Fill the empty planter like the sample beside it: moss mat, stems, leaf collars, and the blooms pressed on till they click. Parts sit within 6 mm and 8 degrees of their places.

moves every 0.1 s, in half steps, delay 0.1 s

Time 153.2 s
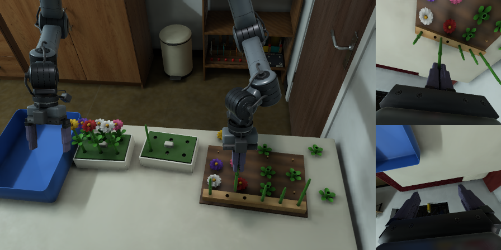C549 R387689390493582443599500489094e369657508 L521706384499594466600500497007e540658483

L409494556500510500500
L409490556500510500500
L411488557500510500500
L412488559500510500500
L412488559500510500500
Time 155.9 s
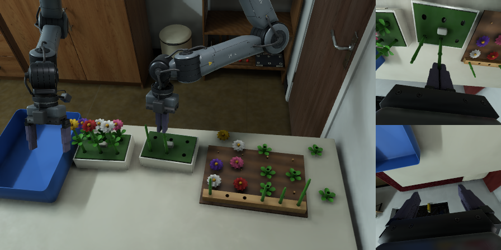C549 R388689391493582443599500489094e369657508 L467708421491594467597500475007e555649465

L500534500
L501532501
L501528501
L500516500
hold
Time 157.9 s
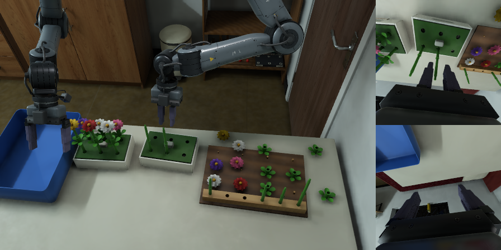C549 R388689390493582443599500489094e369657508 L471708432493594467598500480027e562643458

L543472484500488500500
L555484453499486501503
L567496437500486500500
L571504430499484499500
L577510430499482499500
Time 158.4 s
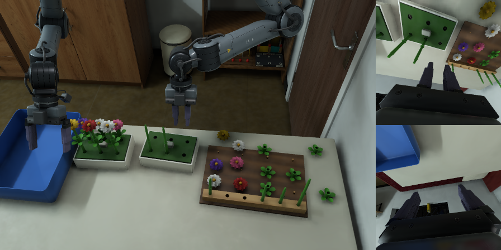C549 R388689391493582443599500489094e369657508 L488703421498594466600500494028e566644485

L581510426499484499500e454524568
L585512436500484500500e451524550
L586512440500482500500e458520529
L591514444499482499500e467516515
L592514451499484499500e477512502
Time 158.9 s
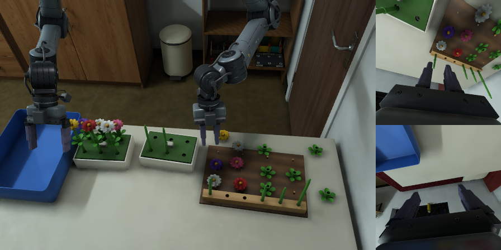C549 R388689390493582443599500489094e369657508 L509707405503594466600500509030e555650497

L595514454500484500500e485510493
L594512457500484500500
L596514461500484500500
L597514466499484499500
L598514467499484499500
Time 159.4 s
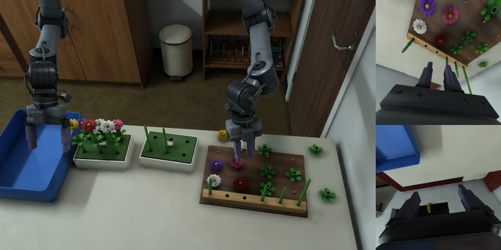C549 R387689390493582443599500489094e369657508 L536711394507594467597501524030e550652495

L600512469500486500500
L600512471500486500500e525492471
L598514473499484499500e530488471
L593512473500486497500e526488470
L580510471500488500500
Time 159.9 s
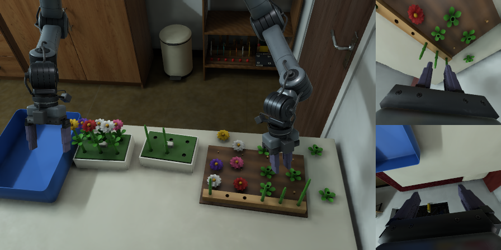C549 R388689391493582443599500489094e369657508 L563715386513594468593500537030e556651488

L556508472500490500500
L533506477
L513504485500498500500
hold
hold
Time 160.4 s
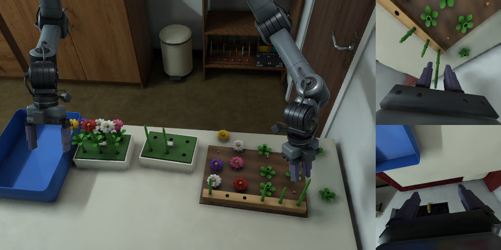C549 R387689390493582443599500489094e369657508 L574716380514594469590500543030e559649480

hold
hold
L499500499500494500500
L499500499500486500500
L496500496500478500500
L496500493500472500500
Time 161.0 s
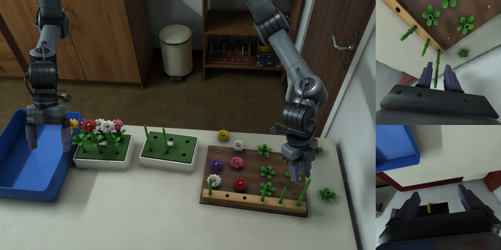C549 R388689390493582443599500489094e369657508 L574716380517594470587500549030e558650480

L496500493500470500500
L497500491500468500500
L500500492500466500500
L503500489501470499500
L510502485500480497500
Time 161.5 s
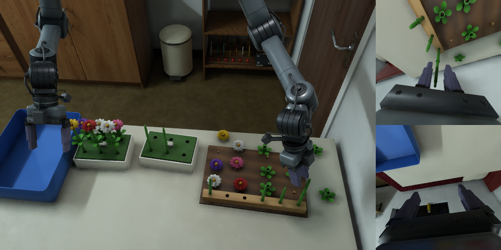C549 R387689391493582443599500489094e369657508 L573716377525594478567500575030e552653475

L522504479499488499500
L529504478
L526504478
L515502486
L506502497
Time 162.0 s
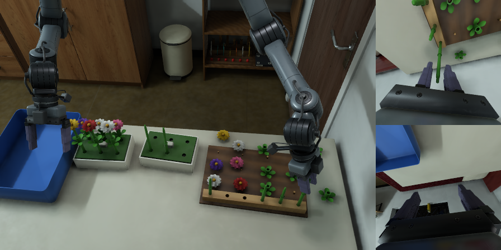C549 R388689390493582443599500489094e369657508 L579717372527594479562500578030e554651470

hold
L500500500500500500477
hold
hold
hold
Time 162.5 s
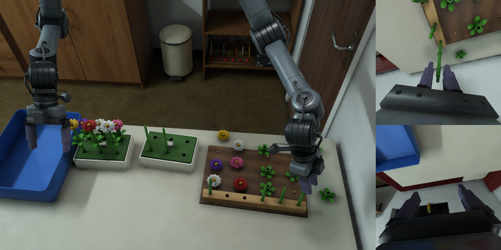C549 R387689390493582443599500489094e369657508 L579718372527594479562500578019e554651469

hold
hold
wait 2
L500480500
L500460500
L497452500
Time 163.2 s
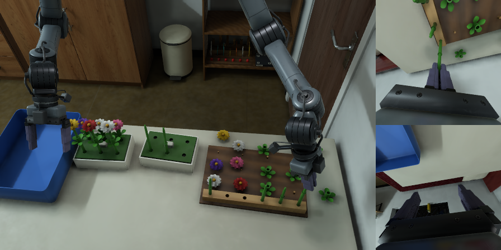C549 R387689391493582443599500489094e369657508 L579713372527594478562500578007e553652470

L493452504500504500500
L477462519500510500500
L455474534500514500500
L432486548501518501500e461520543
L417492554503522500500e459518553
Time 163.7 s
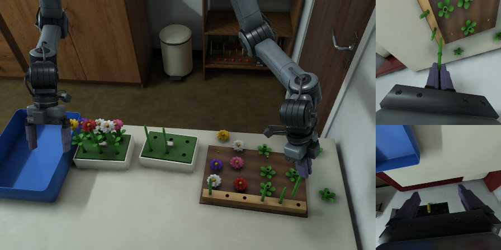C549 R388689390493582443599500489094e369657508 L572704377525594476569500572007e546655473

L411496554501524499500e457514560
L405498554500526500500e462510561
L405496551500524500500e472504557
L407496547500524500500e483498555
L407496547501524501500e496494551
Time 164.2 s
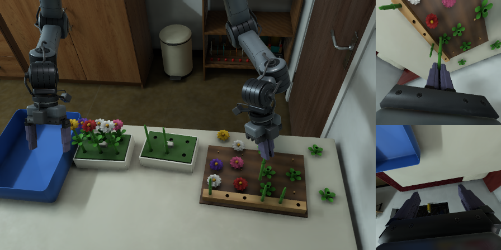C549 R387689390493582443599500489094e369657508 L544702393519594471585499553007e536658492

L404498547501526501500e507488545
L403496546500526500500e524486537
L403496543500524500500e538484525
L403496540501524501500e545484510
L401496541500524503500e548482493
